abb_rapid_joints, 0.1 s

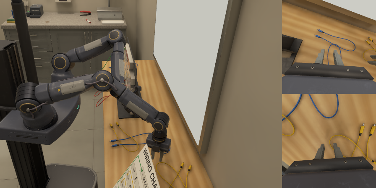R joints -18 83 -54 48 -141 -63 89, 652 -183 49, 0 0 -100, 98 -22 0, 30. L joints 3 64 36 104 67 -65 -54, 551 53 123, 59 16 -79, 40 -91 12, 30. Torso joints 582. Base. Camera 641 -1094 950, -8 86 -51, 99 11 4
T_ROB_R: MoveAbsJ [-17.9,83.2,-54.1,48.0,-141.3,-63.2,88.9], vmax, fine, tool0;
T_ROB_R: g_MoveTo 29.6;
T_ROB_L: MoveAbsJ [3.3,63.5,35.9,103.7,66.8,-64.8,-54.0], vmax, fine, tool0;
T_ROB_L: g_MoveTo 29.7;
Set_torso [581.9];
Set_base [0.0,0.0,0.0];

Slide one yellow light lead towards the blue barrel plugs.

T_ROB_R: MoveAbsJ [-15.9,85.5,-53.9,46.4,-140.7,-61.7,88.4], vmax, fine, tool0;
Set_base [0.1,-0.1,0.0];
